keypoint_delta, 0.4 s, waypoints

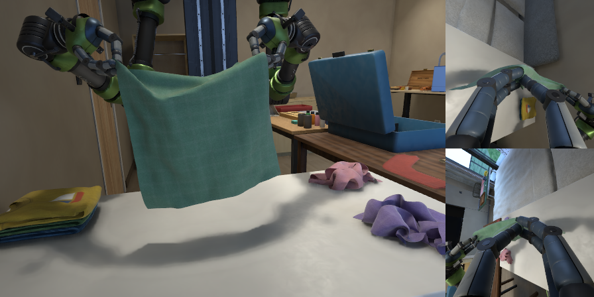R -211 -41 581, 68 52 -52, -68 70 -20, 0, tips 0 -3 145, 12 4 148, -12 4 147. L 83 -42 646, -40 52 -76, -71 -70 -11, 0, tips 0 7 146, 12 -3 146, -12 -5 147. Base. Camera 1149, -1 24 97, 100 4 0

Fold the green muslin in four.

R498502495t500524485i500479489m500479489 L498504495t500474484i500519490m500522489 B500500500
